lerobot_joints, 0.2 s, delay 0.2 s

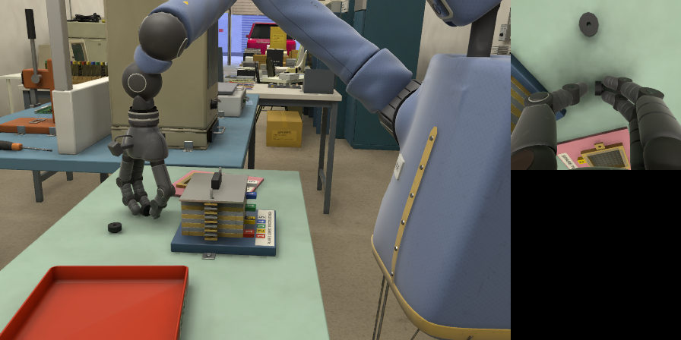R joints 131 23 -124 115 -60 27 -144, 674 -65 22, 0 0 -100, 79 -62 0, 23, tips 0 -24 174, 15 21 176, -15 21 176. Torso joints 463. Base. Camera 455 829 379, -1 -96 -29, -100 0 3
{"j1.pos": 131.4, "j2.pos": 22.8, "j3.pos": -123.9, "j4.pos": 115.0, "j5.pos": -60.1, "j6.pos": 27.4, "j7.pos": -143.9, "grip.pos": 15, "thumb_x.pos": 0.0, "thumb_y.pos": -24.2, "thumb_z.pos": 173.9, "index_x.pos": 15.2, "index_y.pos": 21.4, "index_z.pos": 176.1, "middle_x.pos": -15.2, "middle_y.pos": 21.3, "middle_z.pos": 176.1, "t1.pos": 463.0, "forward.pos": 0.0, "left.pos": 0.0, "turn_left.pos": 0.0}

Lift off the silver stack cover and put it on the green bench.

{"j1.pos": 131.7, "j2.pos": 22.8, "j3.pos": -123.8, "j4.pos": 115.0, "j5.pos": -60.3, "j6.pos": 27.7, "j7.pos": -144.0, "grip.pos": 23, "thumb_x.pos": 0.0, "thumb_y.pos": -29.9, "thumb_z.pos": 176.6, "index_x.pos": 15.2, "index_y.pos": 28.4, "index_z.pos": 178.3, "middle_x.pos": -15.2, "middle_y.pos": 28.4, "middle_z.pos": 178.3, "t1.pos": 463.1, "forward.pos": 0.0, "left.pos": 0.1, "turn_left.pos": 0.0}
